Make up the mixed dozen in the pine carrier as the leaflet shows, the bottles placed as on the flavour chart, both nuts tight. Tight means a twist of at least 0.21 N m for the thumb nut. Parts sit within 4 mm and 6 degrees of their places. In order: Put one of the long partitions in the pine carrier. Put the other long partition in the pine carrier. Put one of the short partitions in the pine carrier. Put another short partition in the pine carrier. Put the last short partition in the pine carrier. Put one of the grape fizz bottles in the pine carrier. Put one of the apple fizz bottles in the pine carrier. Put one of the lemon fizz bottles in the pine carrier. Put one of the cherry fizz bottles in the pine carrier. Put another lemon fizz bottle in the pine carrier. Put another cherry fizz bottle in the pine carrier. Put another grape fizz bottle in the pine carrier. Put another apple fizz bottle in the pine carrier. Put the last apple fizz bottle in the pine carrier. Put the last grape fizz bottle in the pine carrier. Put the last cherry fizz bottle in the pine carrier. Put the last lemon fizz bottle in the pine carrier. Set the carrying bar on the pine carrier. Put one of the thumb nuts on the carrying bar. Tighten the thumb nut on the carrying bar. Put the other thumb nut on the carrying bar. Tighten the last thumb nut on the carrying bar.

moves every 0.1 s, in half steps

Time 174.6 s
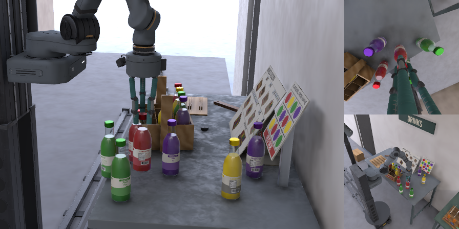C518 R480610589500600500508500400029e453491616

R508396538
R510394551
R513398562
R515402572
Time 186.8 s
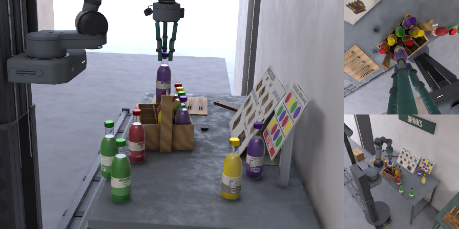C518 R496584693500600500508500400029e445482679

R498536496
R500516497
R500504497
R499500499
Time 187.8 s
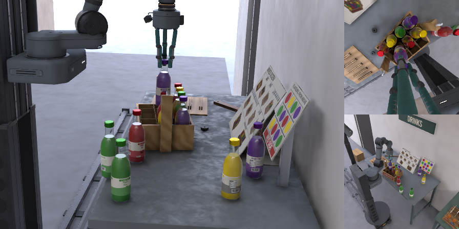C518 R496590692500600500508500400029e449483680

R499508501
R499508501499500499500
R499508499
R499508499
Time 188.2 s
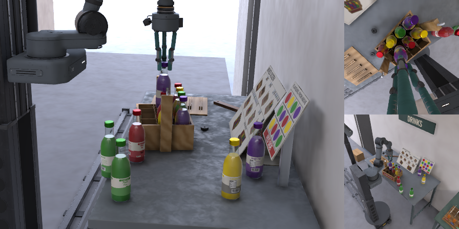C518 R496592693501600499508499400029e449483681

R500508500
R499508499
R500508500
R500508500
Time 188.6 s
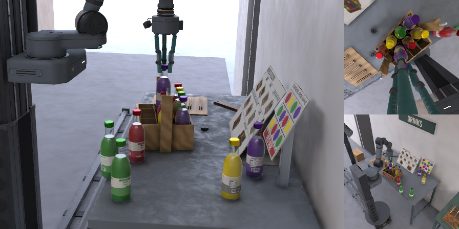C518 R496595693501600499508499400029e451483681

R500508500
R499506499
R497500500499500499500
hold
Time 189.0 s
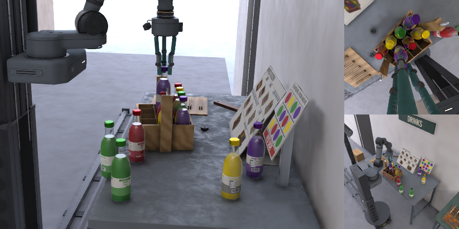C518 R496596693502600498508498400029e451484682

hold
R500500500
R501508499
R499518499
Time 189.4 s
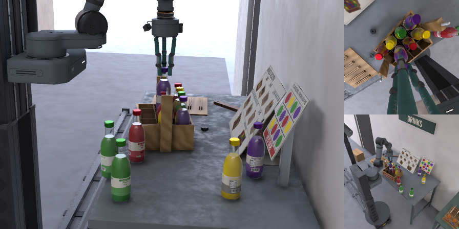C518 R496598693502600498508498400029e452484682

R497530500
R499536501
R500540500
R500542500
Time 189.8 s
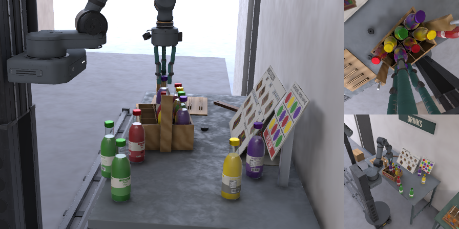C518 R496607693502600498508498400029e458486684

R499542499
R499538499
R500532500
R497524500
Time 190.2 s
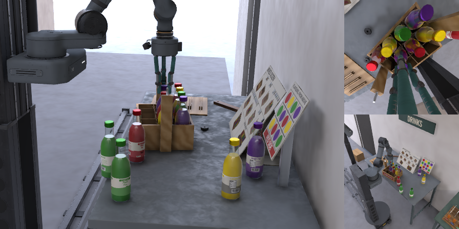C518 R496615693502600498508498400029e465490686

R497514500
R499504499
hold
hold
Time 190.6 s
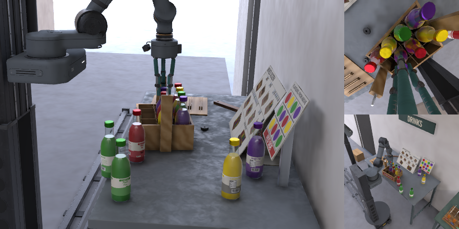C518 R495617692502600499508499400029e467491686

R501502501
hold
R500498500
hold
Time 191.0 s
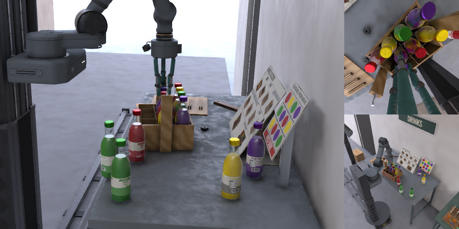C518 R496617693502600498508498400029e466491687

hold
hold
R500500500500500500521
hold
